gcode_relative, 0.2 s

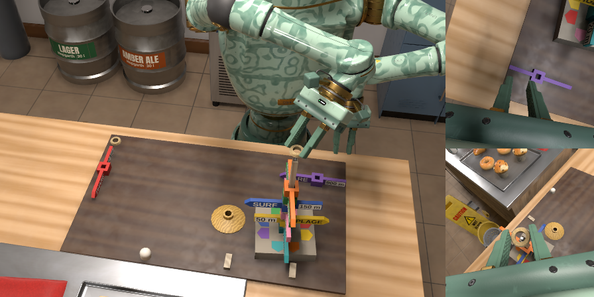R 585 -79 1127, 42 -57 -71, -80 -60 0, 31. L 411 99 916, 34 -5 -94, -14 -99 0, 24. Base. Camera 1270 -294 1890, -67 6 -74, 9 100 -1

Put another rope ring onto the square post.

T1 G91 G1 X-0.4 Y0.1 Z-1.3 A0.0 B0.0 C0.0 S22.8
